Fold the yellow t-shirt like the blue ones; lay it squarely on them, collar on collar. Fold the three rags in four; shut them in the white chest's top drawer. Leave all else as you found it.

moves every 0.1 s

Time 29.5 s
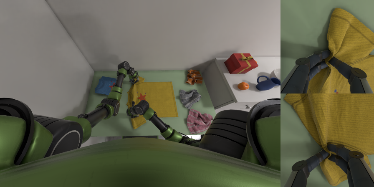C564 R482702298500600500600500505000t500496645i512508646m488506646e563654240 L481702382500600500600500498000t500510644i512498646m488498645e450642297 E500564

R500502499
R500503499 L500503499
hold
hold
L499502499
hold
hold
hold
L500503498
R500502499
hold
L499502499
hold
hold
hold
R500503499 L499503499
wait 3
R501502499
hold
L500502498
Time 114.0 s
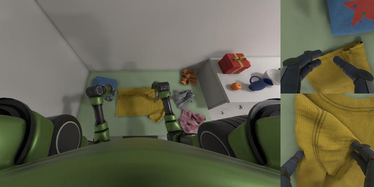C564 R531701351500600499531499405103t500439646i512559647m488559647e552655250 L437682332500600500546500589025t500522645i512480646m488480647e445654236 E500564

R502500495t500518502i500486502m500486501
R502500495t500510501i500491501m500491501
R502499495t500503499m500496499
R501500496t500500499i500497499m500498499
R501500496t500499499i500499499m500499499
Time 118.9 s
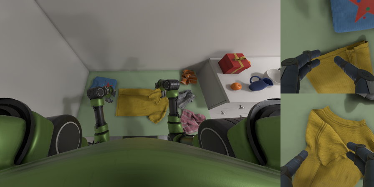C565 R539687344500600500546500411084t500449646i512550647m488549647e553655246 L439683329500600500546500589029t500524645i512477646m488477647e445654232 E500564

R492509456500495500500t500511500i500489500m500488500 L512507479
R493508453500495500500t500511500i500488500m500488500 L512508477
R493507452500495500500t500511500i500488500m500488500 L512508476
R494506451500495500500t500512500i500488500m500490500 L511508476
R495505451500495500500t500505500i500495500m500495500 L511508475
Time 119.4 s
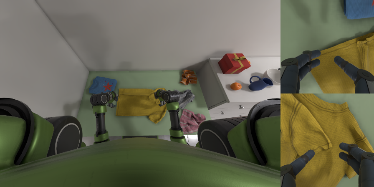C564 R536690325500600500553500415051t500465646i512533647m488532647e555652226 L444687320500600500546500589030t500524645i512477646m488477647e445651221 E500564

R497504451500495500500t500506500i500495500m500496500 L510509475
R498503451500495500500t500504499i500497499m500497499 L510510474
R499502451500495500500t500510497i500492498m500492498 L508511474499500500500
R499501452499494500500t500502500i500499500m500499500 L508511474
R500499456499495501500 L507510476
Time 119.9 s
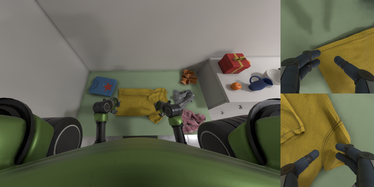C564 R535692303500600501559500420034t500474644i512526646m488525646e561643204 L448691309500600500546500589030t500524645i512477646m488477647e444646208 E500564

R501498461499496500500t500497501 L506509478
R501498469500497500500 L504507483
R501499478500497500500 L502506487
R501499488
hold
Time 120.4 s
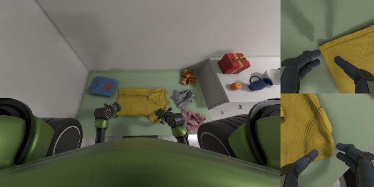C564 R535691290500600500564500423040t500471645i512528647m488527647e565634192 L450694302500600500546500589030t500524645i512477646m488477647e442641200 E500564

L500500500
L500500500
hold
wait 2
R500501500
R500501501 L500501501
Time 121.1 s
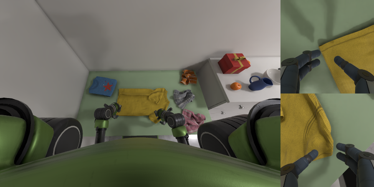C564 R535691290500600500564500423040t500471645i512528647m488527647e565634192 L450694301500600500546500589030t500524645i512477646m488477647e442641200 E500564

hold
hold
hold
R497505501 L501503502
R495509502 L502506503
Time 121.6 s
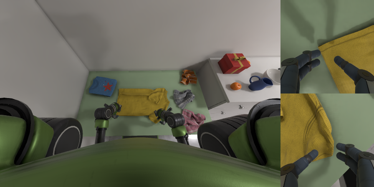C564 R535692290500600500564500423040t500471645i512528647m488527647e565635192 L450695302500600500546500589030t500524645i512477646m488477647e442641200 E500564

R494513502 L502508504
R496513502 L502509503
R498514501 L501509502
R499514501 L501509501
R500514500 L500509500
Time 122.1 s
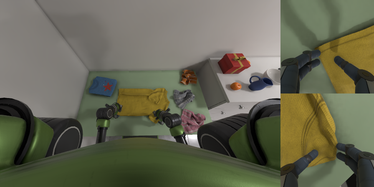C564 R534698291500600500564500423040t500471645i512528647m488527647e568636194 L451699303500600499546500589030t500524645i512477646m488477647e441642201 E500564

R500514500 L500509500
R500509500
R500505500
hold
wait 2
Rt500499500 L500501500
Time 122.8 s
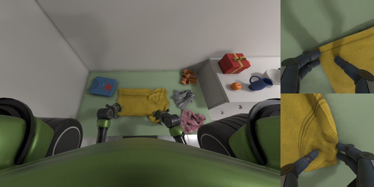C564 R534701291500600500564500423040t500471645i512528647m488527647e568636194 L451701303500600500546500589030t500524645i512477646m488477647e441642201 E500564

R500501500
R500503500 L500502500
R500504500
R500504500 L500502500
L500502500
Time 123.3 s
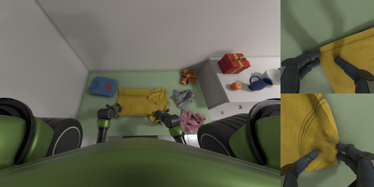C564 R533702291500600501564501423039t500472645i512528647m488527647e567636195 L451702303500600500546500589029t500524645i512477646m488477647e441642202 E500564

L500503501
L500503501
Rt500498501
L500502500t500501501i500499501
hold
Rt500498501
hold
R500502500
hold
Rt500497501
Lt500502501
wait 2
Rt500504500i500495500m500495500 Lt500495500i500504500m500505500
Rt500505500 Li500505500
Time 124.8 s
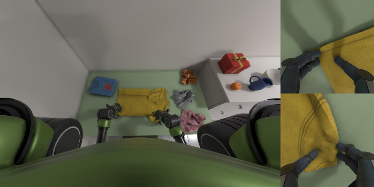C564 R533702291500600501564501423039t500472645i512527647m488527647e567636195 L451702303500600500546500589028t500523646i512478647m488478647e441642202 E500564

Ri500495500m500495500 Lt500494500m500505500
Rt500505500i500495500m500495500 L500502500t500494500i500505500m500505500
Rt500505500i500495500m500495500 Lt500495500i500504500m500505500
R501503499i500495500m500495500 Lt500495500i500504500m500505500
Rt500504500i500495500m500495500 Lt500495500i500504500m500505500
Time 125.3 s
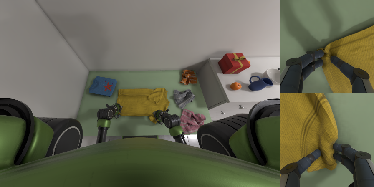C564 R533702291499600501564501423024t500478645i512520647m488519647e567636195 L451702303500600500546500589013t500515646i512485646m488485647e441642202 E500564

Rt500504500i500495500m500495500 Lt500495500i500504500m500505500
R500503499t500504500i500495500m500495500 Lt500495500i500504500m500505500
Rt500504501i500495500m500495500 Lt500495500i500504500m500505500
Rt500504501i500495500m500495500 L499503500t500495500i500504500m500506500
Rt500504501i500494500m500495500 Lt500495500i500504501m500506500
